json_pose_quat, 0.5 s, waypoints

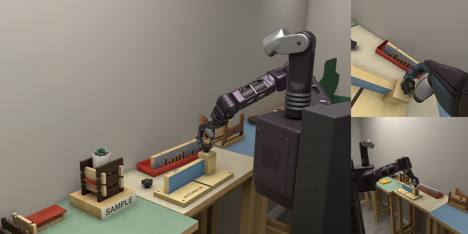R 501 -50 124, 1 1 -100, 100 6 1, 16, tips -4 28 100, 24 54 105, 6 60 105, -9 34 48, -18 35 43. Base. Camera -636 802 641, 81 -51 -28, -53 -85 1
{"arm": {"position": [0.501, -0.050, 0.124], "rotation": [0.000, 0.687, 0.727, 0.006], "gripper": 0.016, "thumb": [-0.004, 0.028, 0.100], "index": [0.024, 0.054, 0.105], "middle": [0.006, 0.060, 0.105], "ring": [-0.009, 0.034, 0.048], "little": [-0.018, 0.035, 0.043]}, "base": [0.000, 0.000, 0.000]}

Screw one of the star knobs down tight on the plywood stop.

{"arm": {"position": [0.502, -0.055, 0.124], "rotation": [0.001, 0.696, 0.718, 0.000], "thumb": [-0.004, 0.026, 0.101], "index": [0.025, 0.055, 0.105], "middle": [0.007, 0.061, 0.105], "little": [-0.018, 0.034, 0.043]}, "base": [0.000, 0.001, 0.000]}
